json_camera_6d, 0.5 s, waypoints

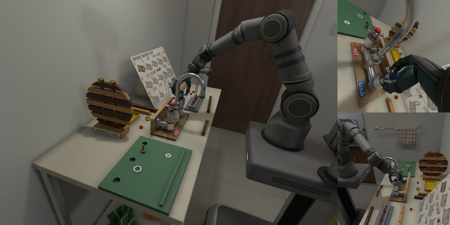R 62 -92 898, -6 87 49, -96 8 -26, 41, tips 13 13 104, 20 67 105, 5 67 105. Base. Camera 493, 6 -87 -49
{"arm": {"position": [0.062, -0.092, 0.898], "rotation": [0.262, 0.487, -0.833, -0.963, 0.077, -0.257], "gripper": 0.041, "thumb": [0.013, 0.013, 0.104], "index": [0.020, 0.067, 0.105], "middle": [0.005, 0.067, 0.105]}, "base": [0.000, 0.000, 0.000]}

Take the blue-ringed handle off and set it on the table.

{"arm": {"position": [0.062, -0.087, 0.902], "rotation": [0.260, 0.489, -0.833, -0.964, 0.077, -0.256], "gripper": 0.040, "thumb": [0.013, 0.013, 0.104], "index": [0.020, 0.066, 0.105], "middle": [0.005, 0.065, 0.105]}, "base": [0.000, 0.000, 0.000]}
